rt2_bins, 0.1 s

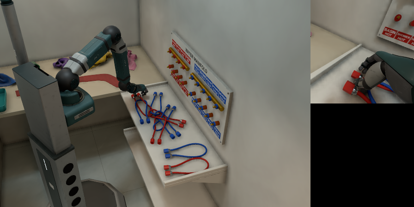R 603 80 807, 24 36 -90, 93 -36 10, 29, tips 15 25 124, 21 69 125, 4 69 125. Base. Camera -600 -1247 2046, 58 56 -59, 70 -72 0

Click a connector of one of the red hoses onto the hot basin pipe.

0 129 129 125 128 128 129 179 128 128 128 128 128 128 128 128 128 128 128 128
